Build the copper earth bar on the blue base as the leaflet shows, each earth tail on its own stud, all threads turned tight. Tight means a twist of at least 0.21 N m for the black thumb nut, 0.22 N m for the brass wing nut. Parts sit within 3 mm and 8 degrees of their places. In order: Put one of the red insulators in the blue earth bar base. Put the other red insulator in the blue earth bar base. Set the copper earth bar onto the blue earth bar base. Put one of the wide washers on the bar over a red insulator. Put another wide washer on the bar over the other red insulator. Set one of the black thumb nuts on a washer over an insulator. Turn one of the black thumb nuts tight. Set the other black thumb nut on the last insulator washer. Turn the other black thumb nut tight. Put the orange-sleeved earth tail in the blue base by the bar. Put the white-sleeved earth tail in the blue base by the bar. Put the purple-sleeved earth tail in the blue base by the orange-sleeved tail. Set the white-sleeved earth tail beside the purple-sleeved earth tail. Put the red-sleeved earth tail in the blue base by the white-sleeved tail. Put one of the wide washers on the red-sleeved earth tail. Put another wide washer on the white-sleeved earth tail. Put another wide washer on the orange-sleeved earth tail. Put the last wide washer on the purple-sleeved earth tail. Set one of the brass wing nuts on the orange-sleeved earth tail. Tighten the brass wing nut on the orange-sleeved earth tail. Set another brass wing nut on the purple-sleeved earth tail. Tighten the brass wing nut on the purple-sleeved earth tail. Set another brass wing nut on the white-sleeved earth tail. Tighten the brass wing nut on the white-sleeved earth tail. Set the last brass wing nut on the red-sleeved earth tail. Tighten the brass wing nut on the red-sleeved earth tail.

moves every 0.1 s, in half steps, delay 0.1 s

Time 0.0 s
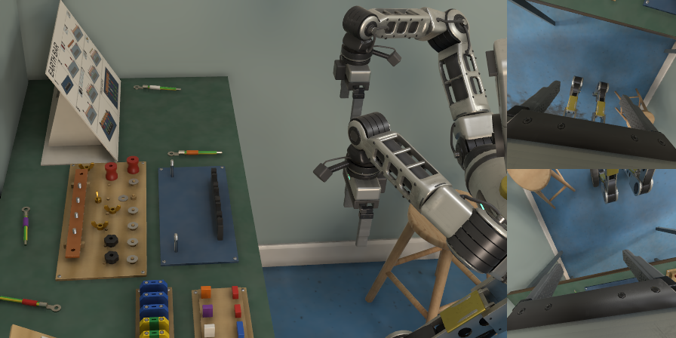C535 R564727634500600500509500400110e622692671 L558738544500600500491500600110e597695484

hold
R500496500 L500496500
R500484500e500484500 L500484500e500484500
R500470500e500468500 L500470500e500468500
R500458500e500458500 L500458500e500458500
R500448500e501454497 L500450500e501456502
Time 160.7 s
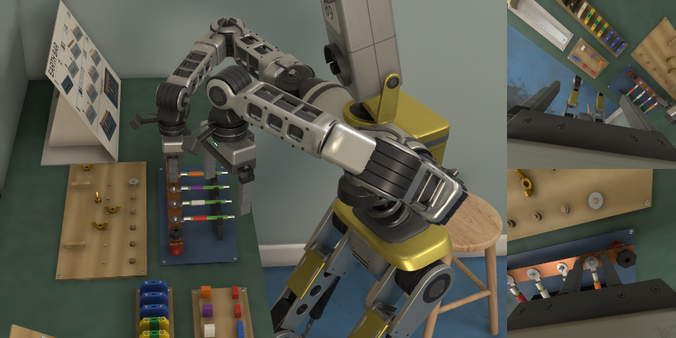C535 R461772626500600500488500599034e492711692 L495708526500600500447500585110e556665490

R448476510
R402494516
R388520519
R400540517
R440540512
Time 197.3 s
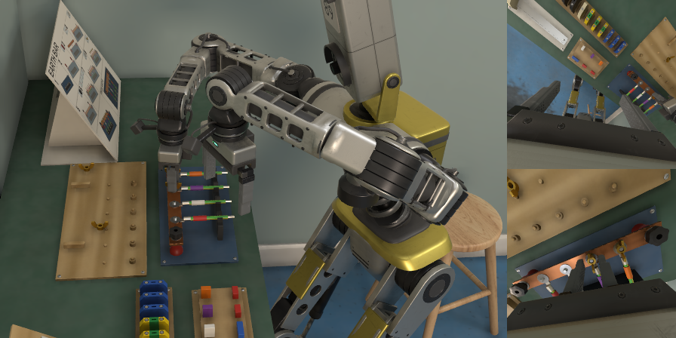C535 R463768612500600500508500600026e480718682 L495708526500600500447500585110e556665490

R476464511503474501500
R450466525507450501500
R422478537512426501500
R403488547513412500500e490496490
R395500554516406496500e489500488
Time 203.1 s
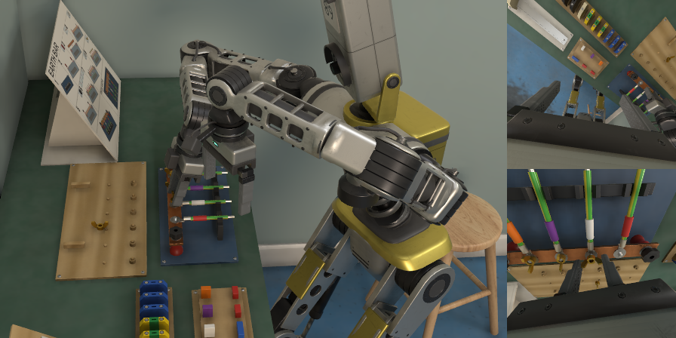C535 R464768598473596492530500405037e474719675 L495708526500600500447500585110e556665490

hold
R498504501500550500500
R498504501500598500500
R498504501500618500500
R498504501500620500500e467506438
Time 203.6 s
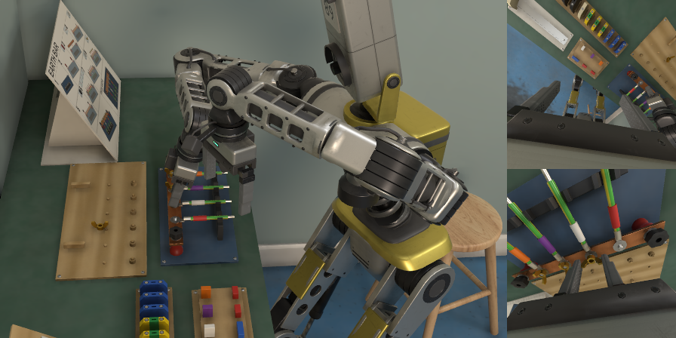C535 R464768598473596507474500403037e469723665 L495708526500600500447500585110e556665490

R500504500500620500500e471476450
R500504500500620500500e477454460
R500504500500620500500e483452473
R500504500500612500511
R500504500500572500500
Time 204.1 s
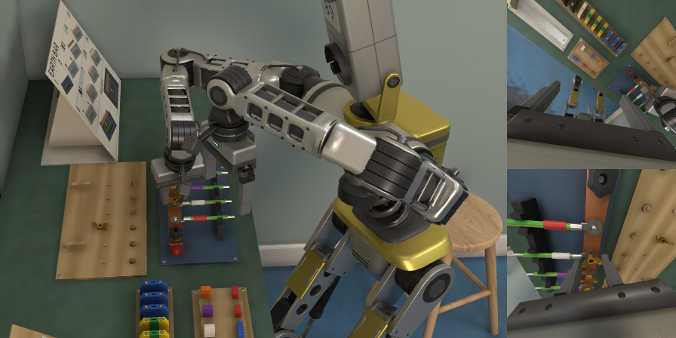C535 R464768598494596527403500477048e463715655 L495708526500600500447500585110e556665490

hold
Re500494500
R500498500496500502500
R497498499484500500500
R500496500470500495500
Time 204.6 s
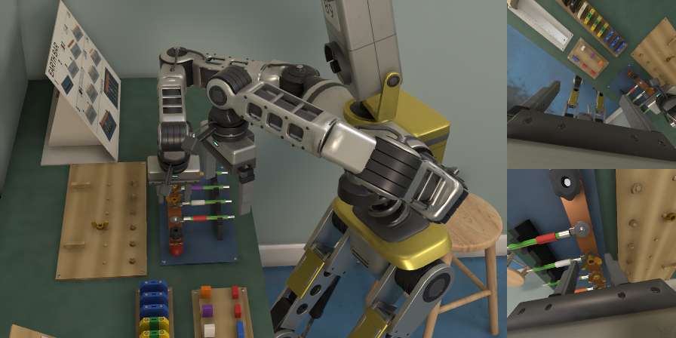C535 R464768598497597523401500489048e464715658 L495708526500600500447500585110e556665490

R500494500463500495500
R500494500464500497500
R499496498477500499500
hold
R502500499
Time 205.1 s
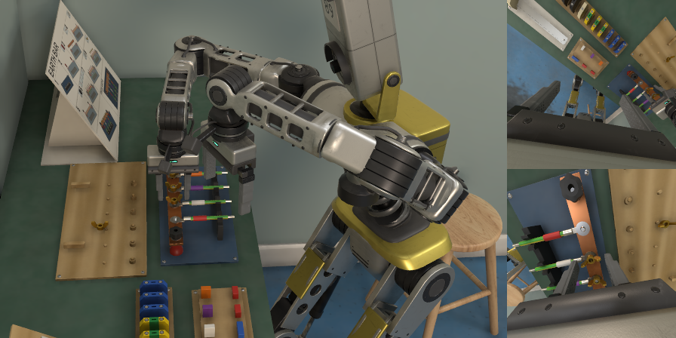C535 R464767598499600500401499489048e471714670 L495708526500600500447500585110e556665490

hold
R501500497
R501502486
R498504471500500500490
R479504470
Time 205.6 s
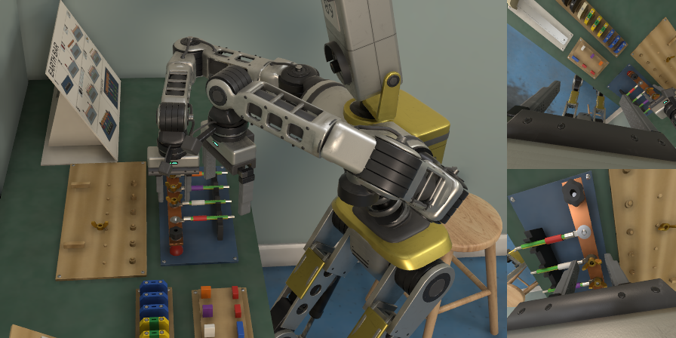C535 R464768595500600500401500489038e469715667 L495708526500600500447500585110e556665490

R459502479
R453500498
R460500515
R475500534500500500500
R491500546
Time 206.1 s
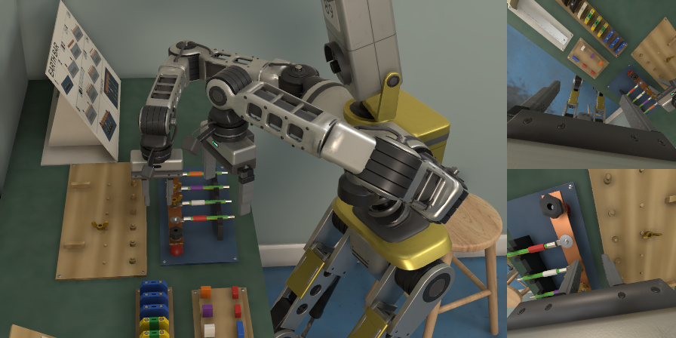C535 R455768596500600499401500489038e469715667 L495708526500600500447500585110e556665490

R507500546
R525500534
R535500511
R539500488
R529500466
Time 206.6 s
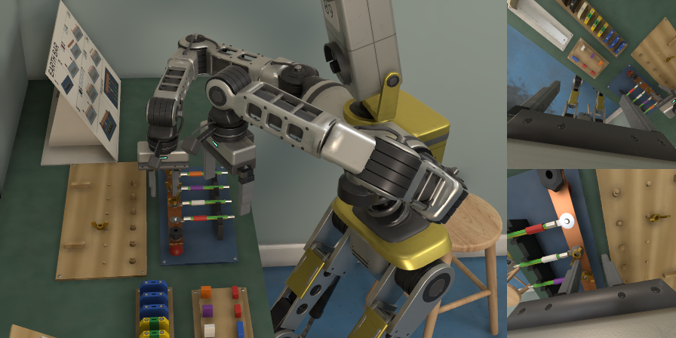C535 R460768601499600500401499489038e472715673 L494708526500600500447500585110e556665490

R516500453
R492500452e474496460
R474500464
R465500489
R461500512
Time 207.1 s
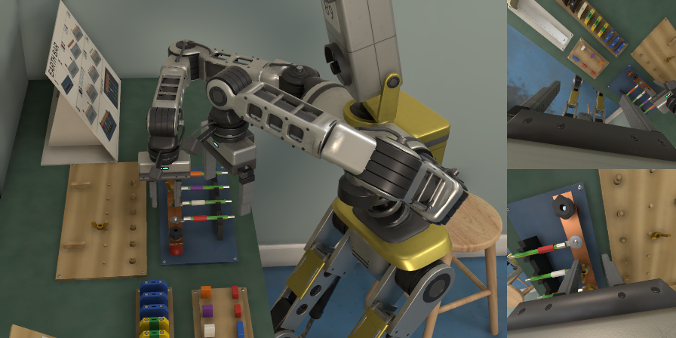C535 R458768593500600500401500489039e467715664 L495708526500600500447500585110e556665490

R471500534
R487502548
R507502546
R525502534
R537500510
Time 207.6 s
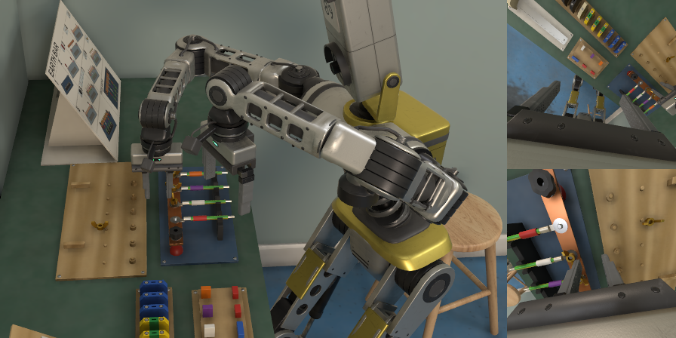C535 R457768602499600499401499489037e472714673 L494708526500600500447500585110e556665490

R539500488
R529500466
R513500452
R492500452
R474500464
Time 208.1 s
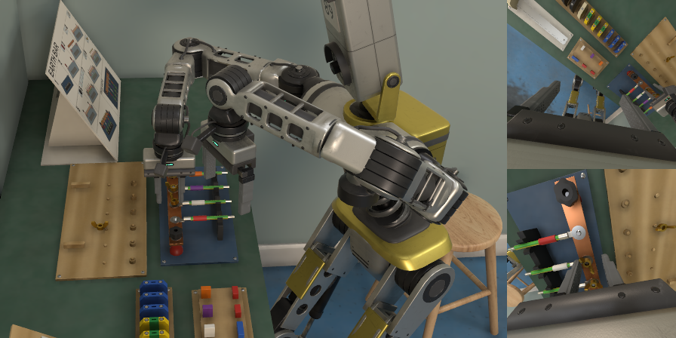C535 R461768595500600500401500489038e468715666 L495708526500600500447500585110e556665490

R465500489
R461500512
R471500534
R487500548
R508500548
